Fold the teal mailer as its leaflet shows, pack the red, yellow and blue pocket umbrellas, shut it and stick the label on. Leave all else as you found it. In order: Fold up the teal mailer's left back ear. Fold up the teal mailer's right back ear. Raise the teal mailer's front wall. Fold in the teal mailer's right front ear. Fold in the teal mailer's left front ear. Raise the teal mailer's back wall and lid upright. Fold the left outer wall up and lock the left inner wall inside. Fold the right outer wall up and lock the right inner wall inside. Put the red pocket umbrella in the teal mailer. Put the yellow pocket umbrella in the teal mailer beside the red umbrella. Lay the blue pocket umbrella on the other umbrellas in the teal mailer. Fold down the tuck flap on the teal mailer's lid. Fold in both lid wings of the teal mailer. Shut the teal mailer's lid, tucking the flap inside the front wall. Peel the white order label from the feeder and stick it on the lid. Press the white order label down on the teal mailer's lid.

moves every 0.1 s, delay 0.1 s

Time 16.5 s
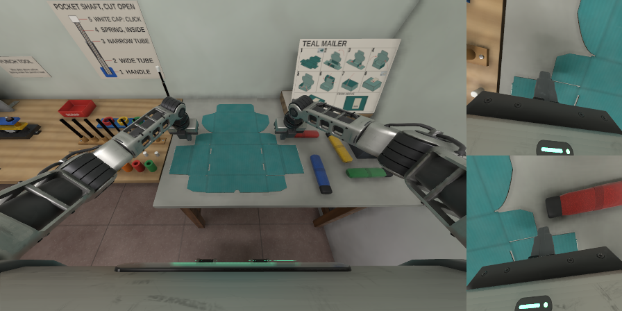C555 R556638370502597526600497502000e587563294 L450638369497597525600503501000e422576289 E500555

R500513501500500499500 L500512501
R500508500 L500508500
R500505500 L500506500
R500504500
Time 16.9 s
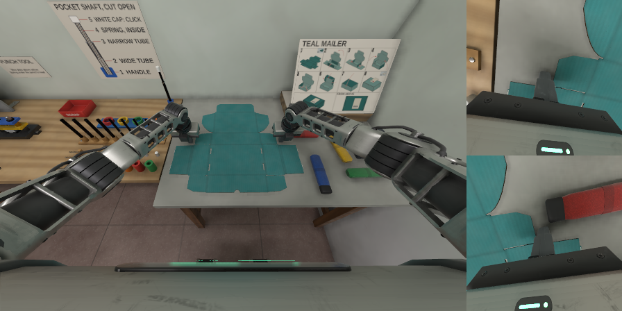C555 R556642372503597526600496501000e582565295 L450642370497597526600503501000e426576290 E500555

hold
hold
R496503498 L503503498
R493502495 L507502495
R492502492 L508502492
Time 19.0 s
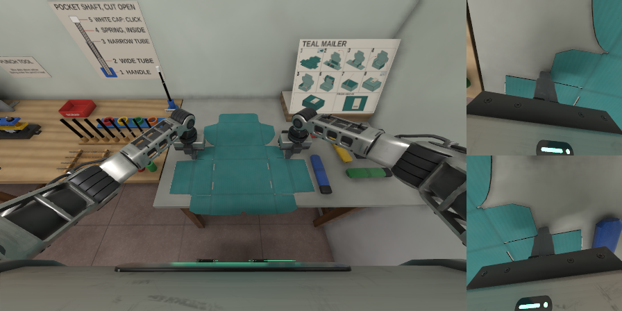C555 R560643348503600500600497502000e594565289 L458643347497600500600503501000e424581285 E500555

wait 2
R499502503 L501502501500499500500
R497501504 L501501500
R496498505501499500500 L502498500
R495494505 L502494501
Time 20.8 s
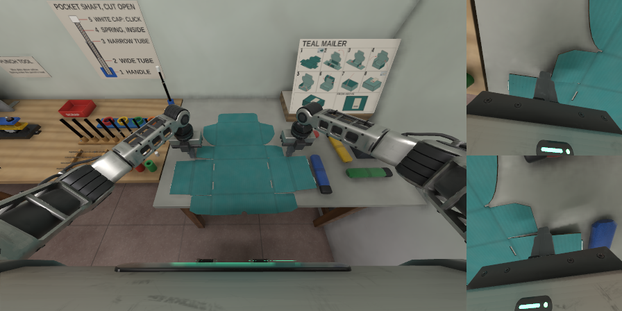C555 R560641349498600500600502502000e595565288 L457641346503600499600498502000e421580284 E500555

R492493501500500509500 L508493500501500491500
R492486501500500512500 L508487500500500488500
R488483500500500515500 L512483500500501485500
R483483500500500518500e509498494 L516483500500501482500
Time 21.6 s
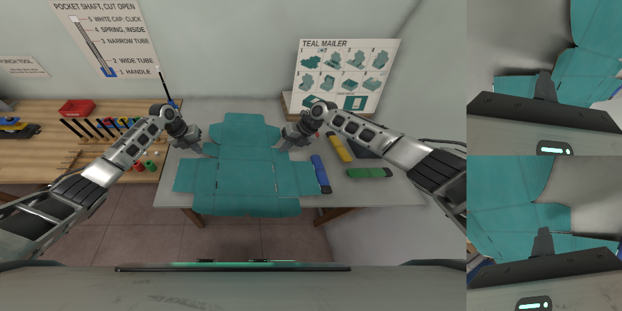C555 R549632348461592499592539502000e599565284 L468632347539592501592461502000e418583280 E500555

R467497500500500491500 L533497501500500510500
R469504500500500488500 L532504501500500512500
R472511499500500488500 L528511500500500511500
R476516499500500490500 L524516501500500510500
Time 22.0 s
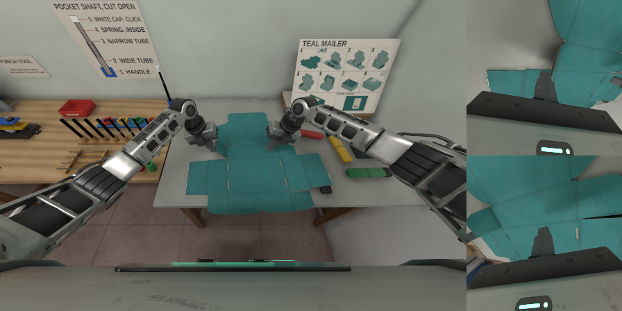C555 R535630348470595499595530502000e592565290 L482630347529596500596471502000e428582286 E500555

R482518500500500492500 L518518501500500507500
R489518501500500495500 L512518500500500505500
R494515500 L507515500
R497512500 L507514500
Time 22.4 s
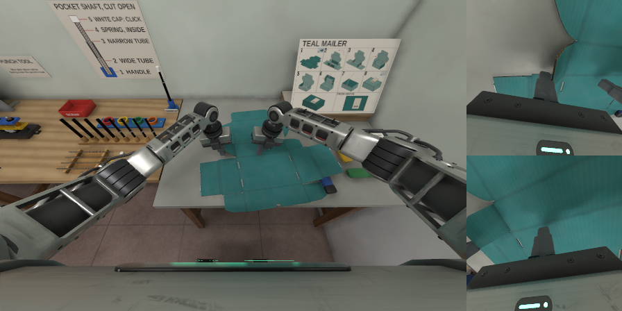C555 R527637348482598499598518502000e581568294 L490637348518598500598482503000e438581289 E500555

R499507500 L505510500
hold
R500501500500500499500
hold
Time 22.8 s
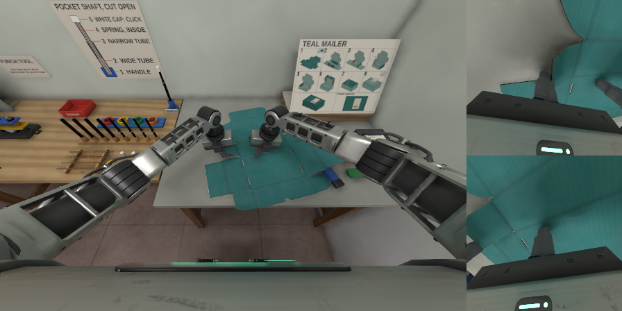C555 R526640348482598499598518502000e580569294 L491640347517599500598483503000e440581288 E500555

hold
R501500501
hold
R501500501
R502501502
hold
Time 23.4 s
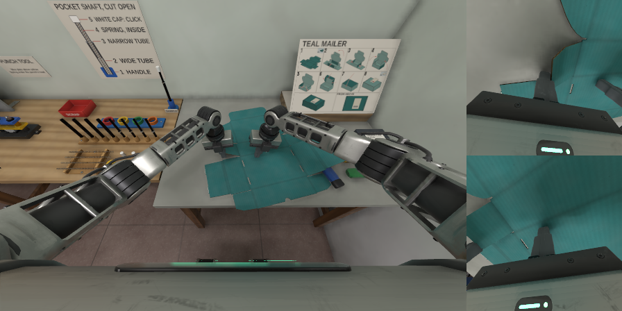C555 R526640348483599499599517502000e579569294 L491640347517599501598483503000e440581288 E500555

hold
R500500500
R500500500
R505498499500499500540 L501501500500494500500
R514495497500498499540e514493498 L497500499500482500500
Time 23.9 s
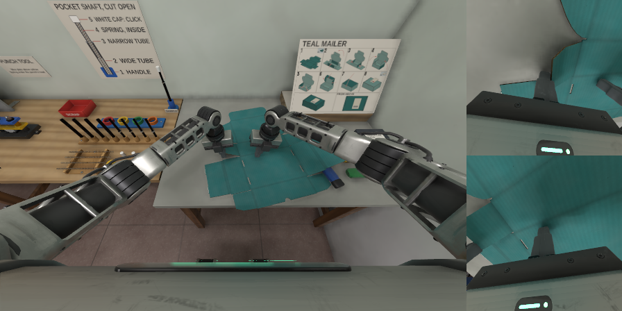C555 R526640348483599499599517502000e579569294 L491640347517599501598483504000e440581288 E500555

R526492495501496497540 L492499497499480501500
R534491493501493495540 L490499497499489502500
R539494491500492494534 L491500498499497503500
R541498490500491493500 L494501499499500503500
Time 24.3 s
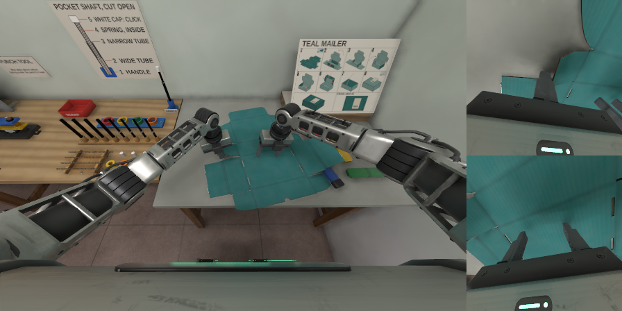C555 R538637346489599500599511510077e588566292 L487640346515599503596485524000e437584286 E500555

R540500491501491493500 L497500500500500502500
R536502492501493494500 L499500500500500501500
R527505494500495496500
R517510497500496497500
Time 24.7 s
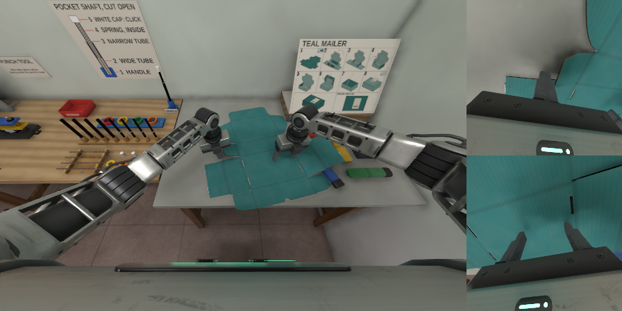C555 R555637342498600500598502522076e597563287 L486640346512599503596488524000e437583286 E500555

R508512499
R503512499
R500511499
R499510500
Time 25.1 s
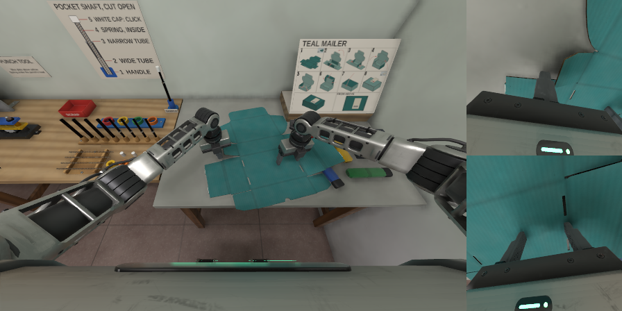C555 R558642341500600500597500525076e598564286 L486640346512599503596488524000e437583286 E500555

R499510500
hold
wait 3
L501501502
hold
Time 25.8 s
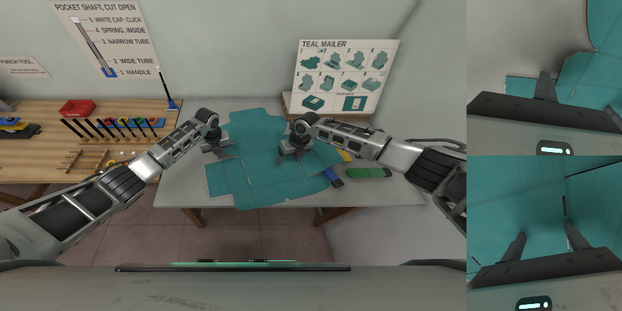C555 R558642342500600500597500525076e598565287 L486640346512599503596488524000e437583287 E500555

hold
L500501501
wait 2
R499509500 L498501501
R499508500 L497501500
R498507499 L497501500
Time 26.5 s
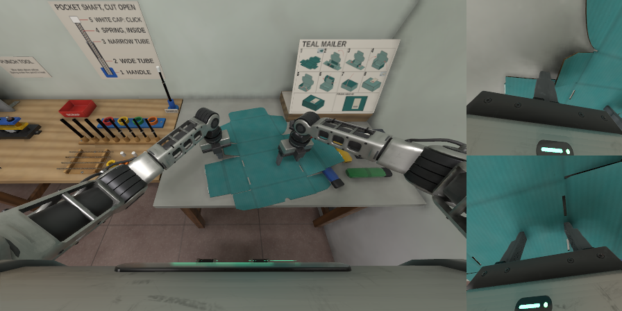C555 R558642342500600500597500525076e598565287 L486640346512599503596488524000e437583287 E500555

R496507498 L497501501
R492507496500501500500 L494500501500501500500
R487507494500502500500e496502502 L491500501500502500500
R484507492500503500500e495502502 L488501501500503500500e490497501
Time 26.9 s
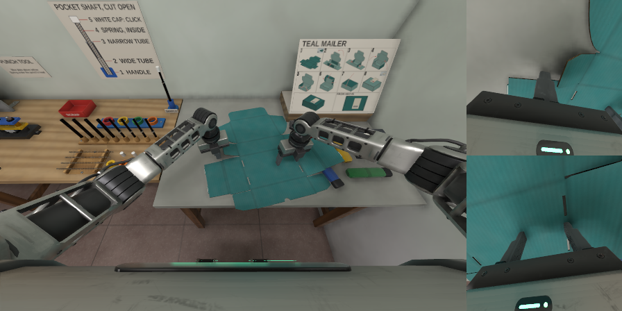C555 R557642341500600500597500524076e598565286 L484640346512599503596488524000e436583286 E500555

R483507490500504500500 L487501501500504500500
R482507489499503500500 L487500501500503500500
R484507491499503500500 L488500501500502500500
R487507492 L492501501500502500500
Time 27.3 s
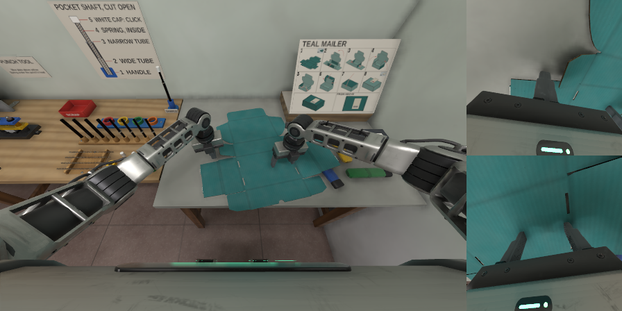C555 R551642339500600501598500520076e597565287 L479640346512599503597488519000e431583286 E500555

R491507494 L494501501499502500500
R494507495500501500500
hold
hold
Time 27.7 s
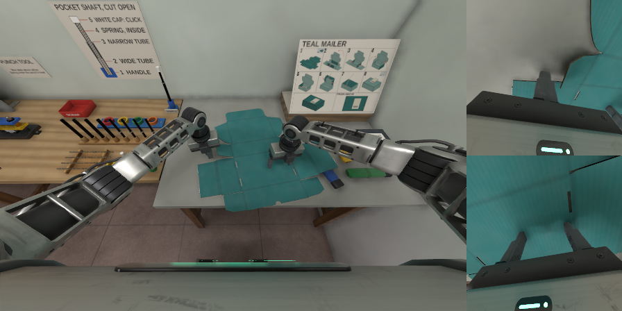C555 R548642337500600501598500517076e596566287 L476640347512599502598488517000e430582285 E500555

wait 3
L500500500
hold
hold
R495507496499501500500 L498501500
R492507494 L496501500500501500500
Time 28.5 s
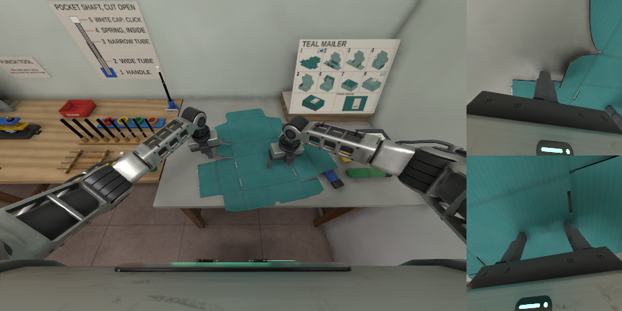C555 R548642337500600501599500517076e596566287 L476640347512599502598488517000e430582285 E500555

R488507492499502500500 L493500501
R484507490499504500500 L491500501500502500500
R480507489499505500500 L488501501500503500500
R478507487499505500500 L486501501500503500500
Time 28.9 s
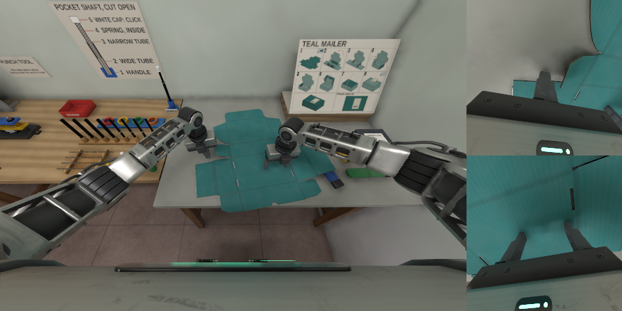C555 R544642335500600501599500513076e594567287 L473640347512599502598488514000e428582285 E500555

R476507486500505500500 L485500501500503500500
R474507485500506500500 L483500501500504500500
R473507485499506500500 L483501501500504500500
R473508484499506500500 L484501502500504500500
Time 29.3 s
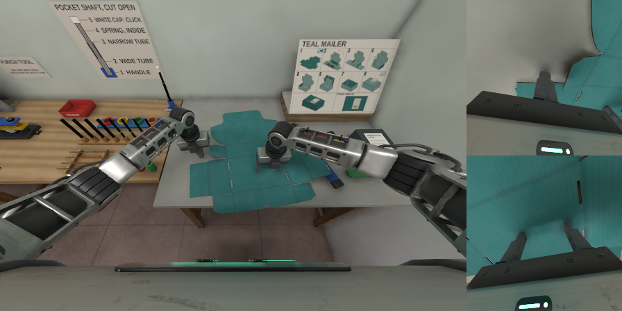C555 R534642331500600501600500505076e591570288 L466640347512599501599488509000e424582284 E500555

R475508486499506500500 L485500502500504500500
R477508485499505500500e487507503 L485500502500503500500
R479507487499504500500 L487500501500503500500
R482508488499504500500 L489500501
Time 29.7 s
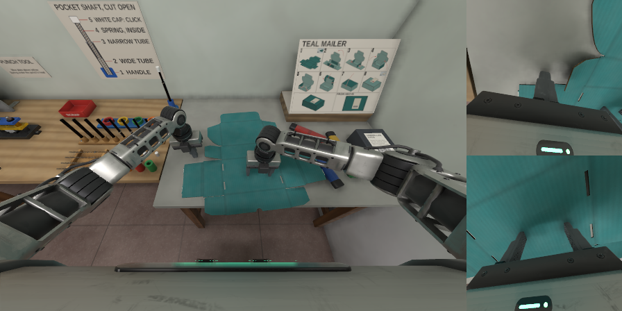C555 R525642326500600501600500497076e586572289 L459640347512599501599488504000e420581283 E500555

R487508492499503500500 L492500501500502500500
R491508492499502500500 L495501501
R494508494
hold
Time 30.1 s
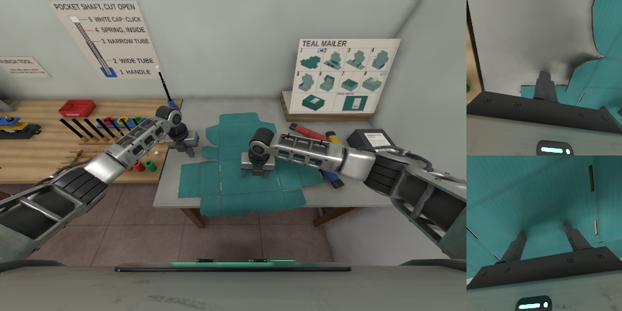C555 R521642324500600501600500493076e583573290 L456640348512599500599488501000e418580283 E500555

hold
hold
R495507496499502500500
R491507495499503500500
R487508494499505500500
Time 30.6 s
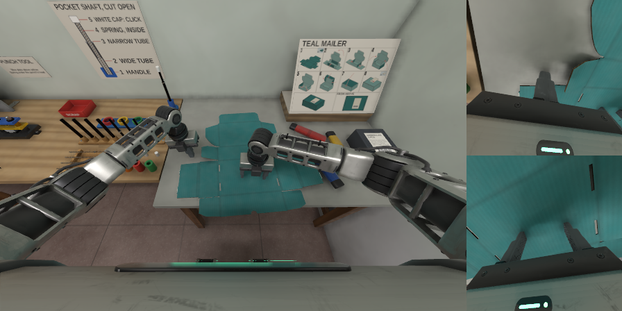C555 R520642323500600501600500492076e582573290 L456640348512599500599488501000e418580283 E500555

R483508493499507500500
R482508493499509500500
R482508493499509500500
R485507494500507500500
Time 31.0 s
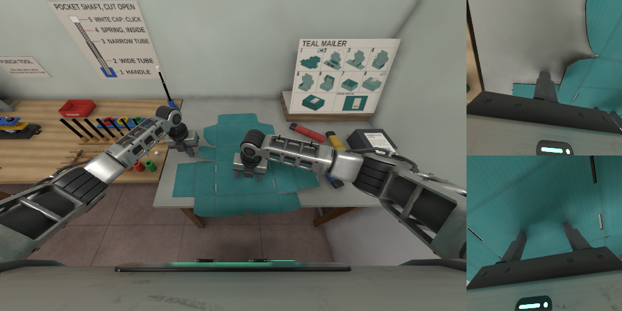C555 R514642322500600500598500482076e578575290 L456640348512599500599488501000e418580283 E500555

R489507495500505500500
R493508496
hold
hold
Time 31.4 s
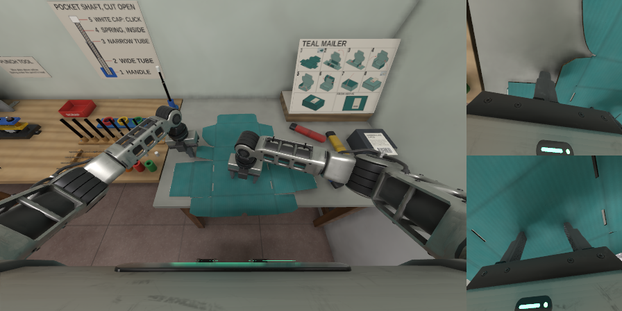C555 R510642321500600501597500476076e575576290 L456640348512599500599488501000e418580283 E500555

R499502499
R502497501499500500460
R509488505500499500500
R516481508500497500500
R524484511500495500500
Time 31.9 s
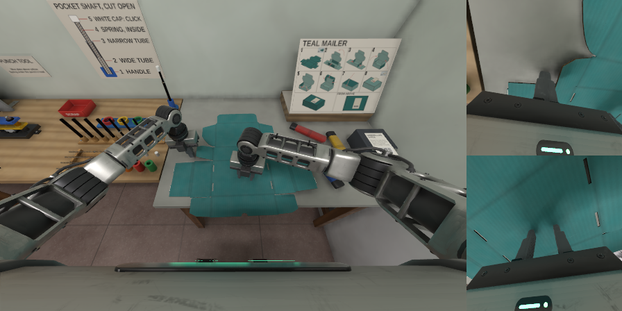C555 R513638322500600500598500478036e577575290 L456640348512599500599488501000e418580283 E500555

R533489515500494500500e524485500
R541494519500492500500
R546498520500490500500
R548500521500490500500
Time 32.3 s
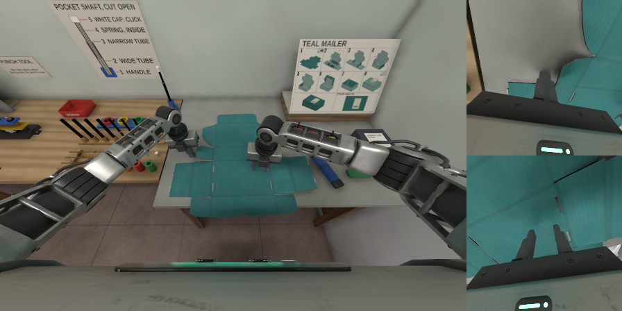C555 R528635329500600500599500489036e587570290 L456640348512599500599488501000e418580283 E500555

R546500520500491500500
R538502517500493500500
R529506513500494500500 L500500499
R518512508500496500500 L502501496500498500500
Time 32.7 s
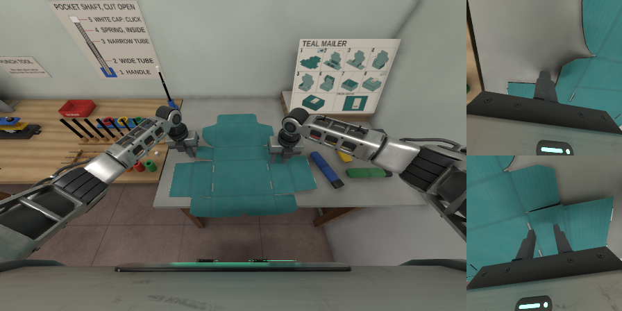C555 R547635337500600500600500501036e596565287 L456640348512599500599488501000e418580283 E500555

R509516504500498500500 L503502494500496500500
R503516501 L504501494
R501513500 L505500496500499498500
R500511499 L504499497
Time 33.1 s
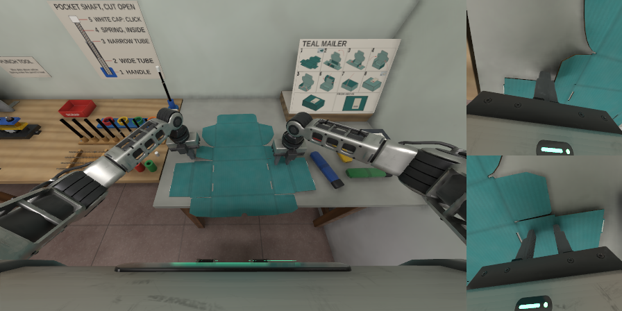C555 R551641339500600500600500504036e596566286 L458640345513599501599487505000e417581281 E500555

R500510500 L503498499500500498500
R500509500 L505495501500501496500
L507492502500501495500
L510488502500500491500
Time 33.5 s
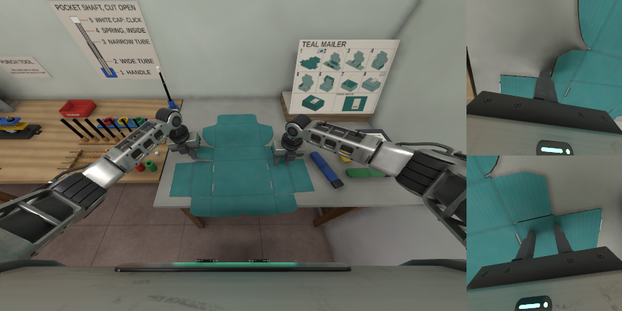C555 R551642339500600500600500504036e596567286 L460639345518598501598482504000e417582281 E500555

R500509499500499500500 L515486502500500486500
L521486502500500484500
L525487502501500486500
L529489502500500494500
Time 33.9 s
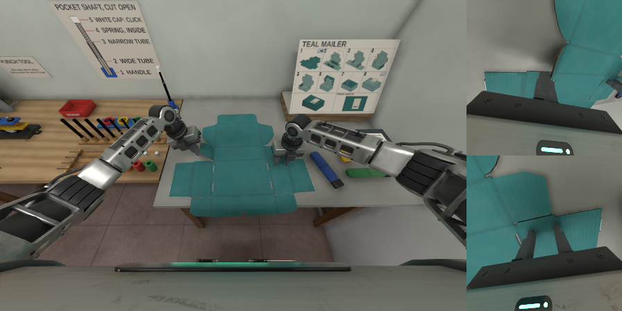C555 R551642339500600500600500504036e596567286 L467632346537593502593463504000e416582279 E500555

L532492502499500502500
L534498503500500509500
L532505502500500513500
L528512502499500512500
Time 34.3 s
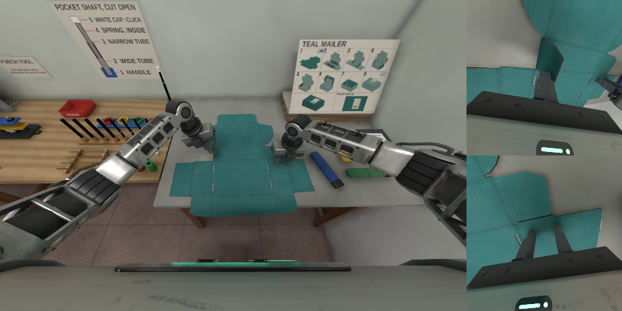C555 R551642339500600500600500504036e596567286 L481630346532595502595468504000e424583283 E500555

L524517502499500509500
L518519502500500507500
L513518501500500505500
L507515501
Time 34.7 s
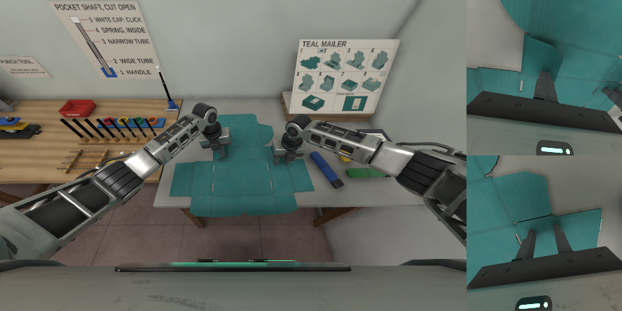C555 R551642339500600500600500504036e596567286 L490637347519598501598481504000e436582288 E500555

L503509501
L497493498
L494478493500500499500e483499499
L496479483500500501500
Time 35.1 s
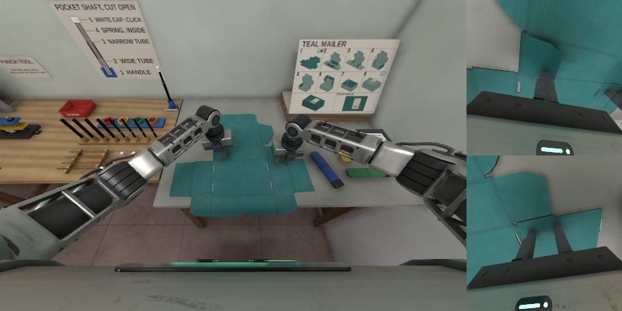C555 R551642339500600500600500504036e596567286 L490636346518598501598482504000e438582288 E500555

L500489475499500505500
L504499484499500509500
L505505502499500511540
L503512520499500510540
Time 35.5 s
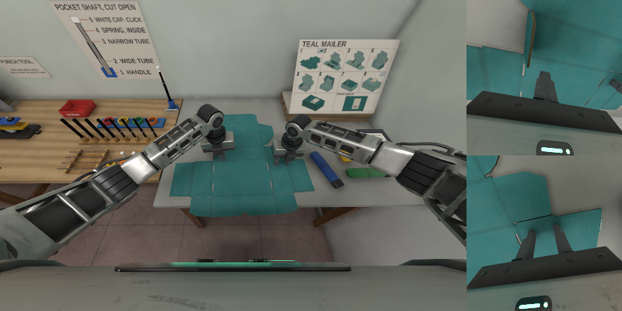C555 R551642339500600500600500504036e596567286 L491632339509600501599491504000e434583287 E500555

L499517530499500507535
L498520525
L499521515500500501500
L500519507
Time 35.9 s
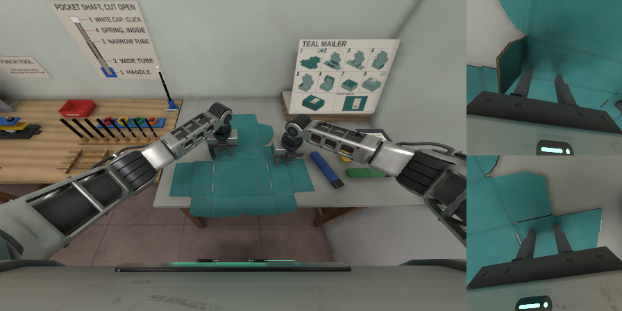C555 R551642339500600500600500504036e596567286 L490640348500600500600500505044e445578292 E500555

L500515503
L500510501
L500511501
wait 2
R500502501e501497502
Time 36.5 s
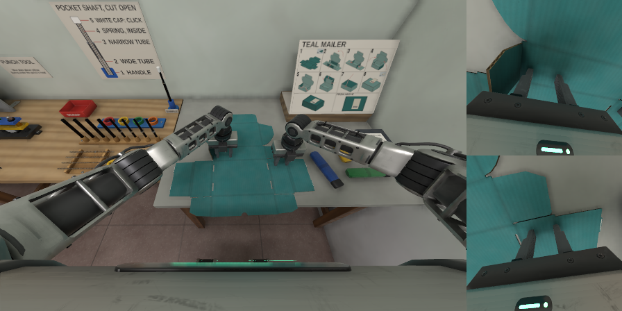C555 R551642340500600501600500504036e596567287 L490642350500600500600500505044e447577294 E500555

R502494504499500500464
R508485514
R514481523
R521491527500500498500
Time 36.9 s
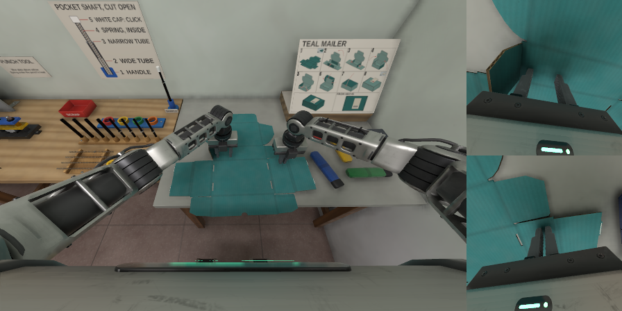C555 R552639342500600500600500504000e596565288 L490642350500600500600500505044e447577293 E500555

R523504526500500496500
R514514517
R504518507
R498516501
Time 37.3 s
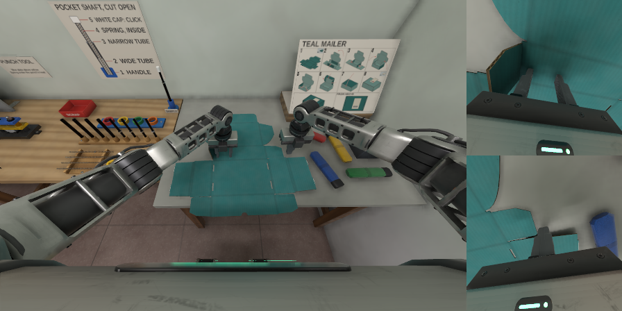C555 R560639351503600500600497504000e593564291 L490642350500600500600500505044e447577293 E500555

R496510500
R494505501
R494502501
R494502501
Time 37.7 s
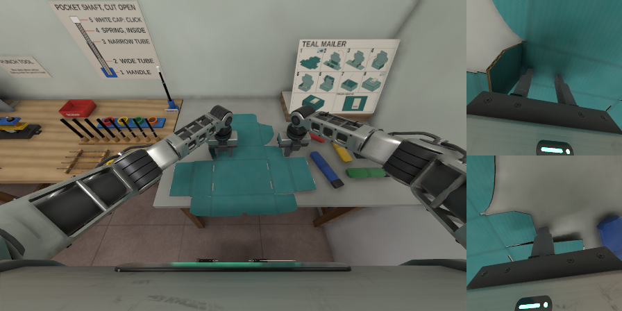C555 R559643351504600500600496504000e590565292 L490642350500600500600500505044e447577293 E500555

R496501501
R497498501
R497494501
R496490501
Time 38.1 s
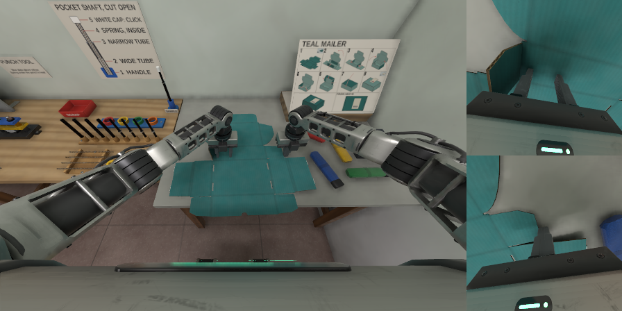C555 R558642351504600500600496504000e590565292 L490642350500600500600500505044e447577293 E500555

R495488501
R493486501
R491485501
R489486500
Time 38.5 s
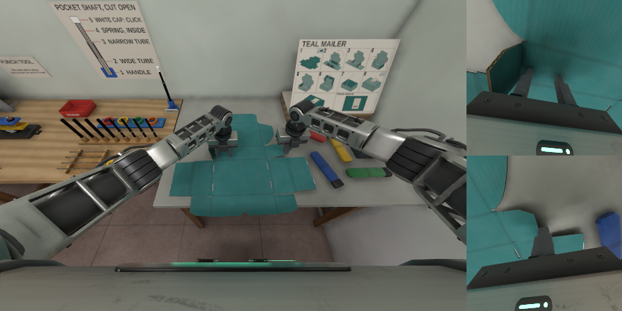C555 R557637351504600500600496504000e591564292 L490642350500600500600500505044e447577293 E500555

R490488500
R502499501499499503500
R515512501499499505500e509500494
R516521500500500507500e509504492
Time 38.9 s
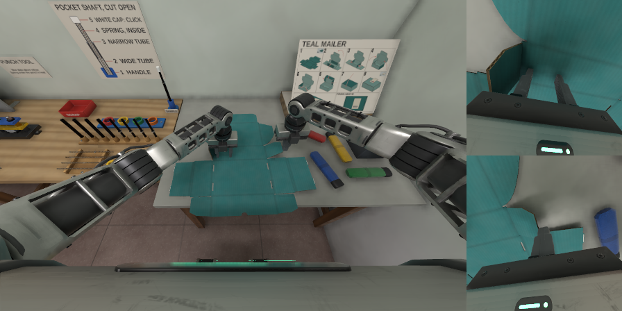C555 R555633351503600500600497505000e592562292 L490642350500600500600500505044e447577293 E500555

R508523499500501508500
R502516500
R501506501500500502500
hold
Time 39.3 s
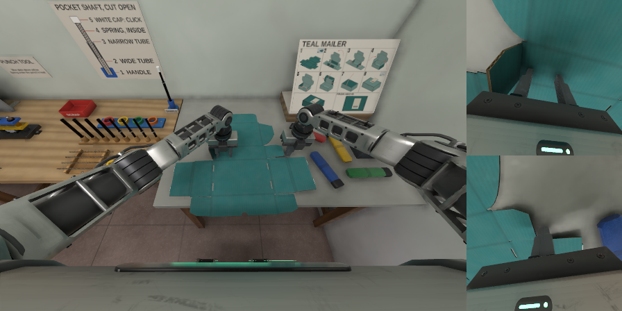C555 R559641350494600500600506504000e594565289 L490642350500600500600500505044e447577293 E500555

hold
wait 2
R500502501
R499503501
hold
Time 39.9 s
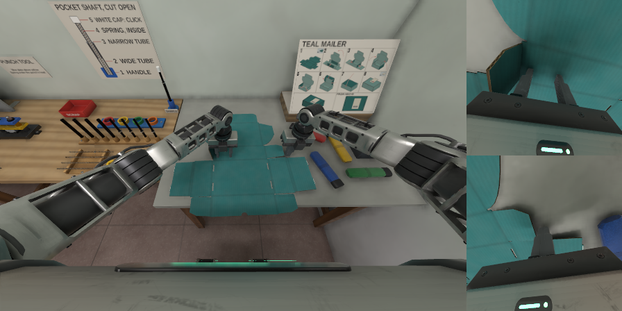C555 R559641350493600500600507504000e595565289 L490642350500600500600500505044e447577293 E500555

hold
R500501501499500500500
hold
R498502502500500502500
R496503502500500506500
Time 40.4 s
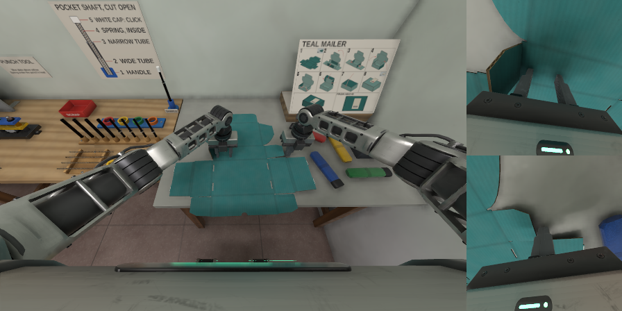C555 R559641350493600500600507504000e594565289 L490642350500600500600500505044e447577293 E500555

R494500501499500508500
R492494500499500509500
R490488500499500511500
R486485499499499514500
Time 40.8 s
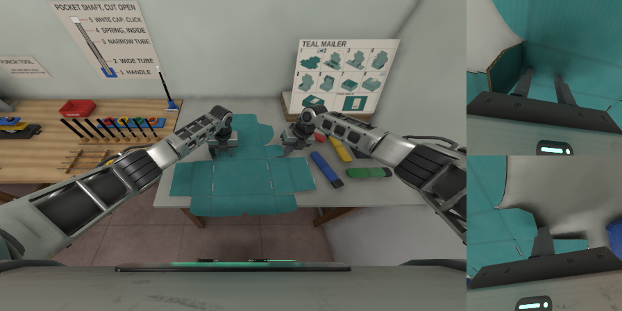C555 R557640350483598499598517504000e595565288 L490642350500600500600500505044e447577293 E500555

R480484499499499515500
R474485498499500515500
R469488498499500510500
R469490499500500501500
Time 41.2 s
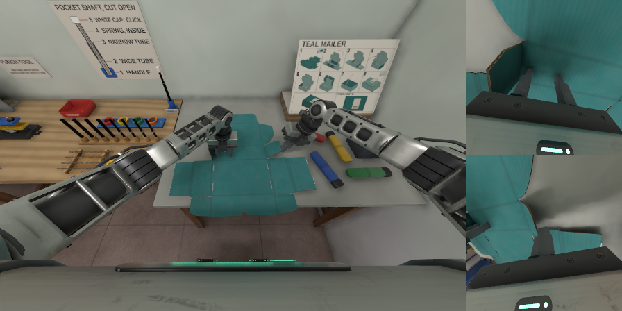C555 R550632350462593499593538504000e598566286 L490642350500600500600500505044e447577293 E500555

R467495499500499494500
R467502499500500489500e480497516
R470509499500500488500e476498517
R474515500500500489500
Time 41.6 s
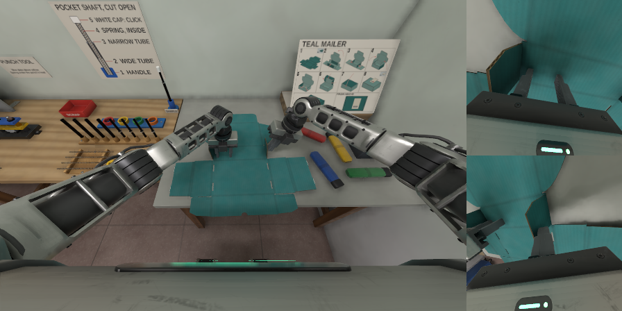C555 R536630349469595499595531504000e592566290 L490642350500600500600500504044e447577293 E500555

R480519501500500492500
R485520501500500496500
R491518501500500498500
R495515501
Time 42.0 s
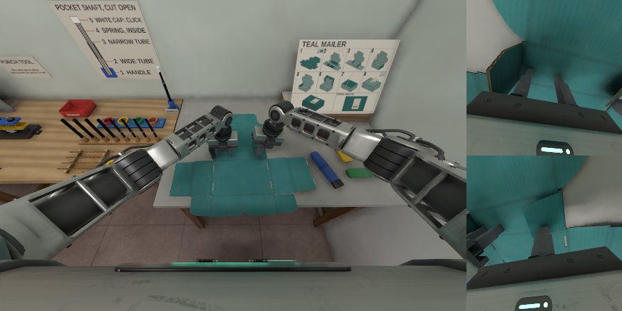C555 R526637348481598499598519504000e582567295 L490642350500600500600500505044e447577293 E500555

R500502500500500501500 L499507500
R506484497500500502500 L498501500
R508477488500500502500 L498494499
R505482475500500502500 L498488496
